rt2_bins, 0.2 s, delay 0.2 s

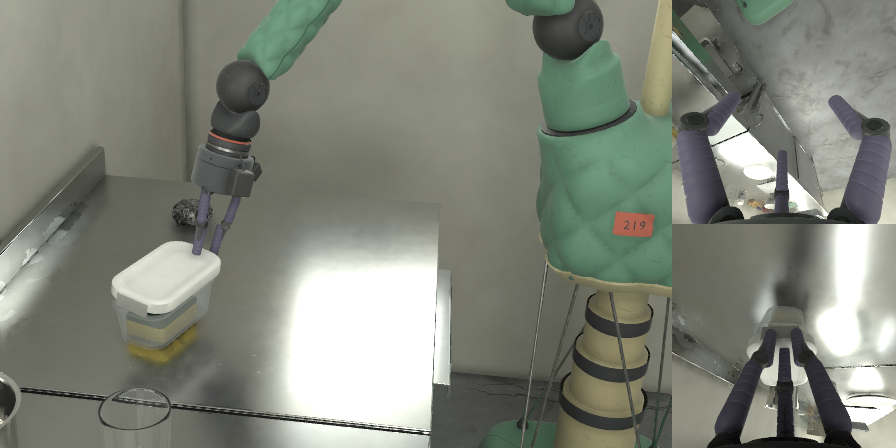R 426 -721 917, 20 -20 -96, -19 95 -24, 20. L 493 -47 1142, 0 0 -100, 0 100 0, 102. Camera 1678 -404 1557, -90 -9 -42, -12 99 4

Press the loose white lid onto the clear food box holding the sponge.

0 128 127 126 128 128 128 228 128 128 128 128 128 128 0
